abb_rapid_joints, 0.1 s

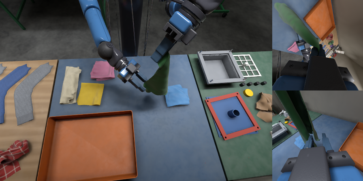R joints -22 -4 91 59 -35 -66, 506 76 208, 56 76 -34, 81 -59 0, 32. L joints -2 8 131 30 -108 67, 492 93 394, 40 -50 -77, 59 -50 63, 6. Torso joints 841. Base. Camera 738 10 704, -39 5 -92, 0 100 6
T_ROB_R: MoveAbsJ [-22.2,-4.1,90.6,59.3,-34.9,-66.2], vmax, fine, tool0;
T_ROB_R: g_MoveTo 31.6;
T_ROB_L: MoveAbsJ [-2.1,8.1,131.1,30.5,-108.2,67.1], vmax, fine, tool0;
T_ROB_L: g_MoveTo 6.2;
Set_torso [840.7];
Set_base [0.0,0.0,0.0];

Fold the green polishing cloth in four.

T_ROB_R: MoveAbsJ [-22.4,-3.6,89.8,59.4,-34.5,-66.3], vmax, fine, tool0;
T_ROB_L: g_MoveTo 4.6;
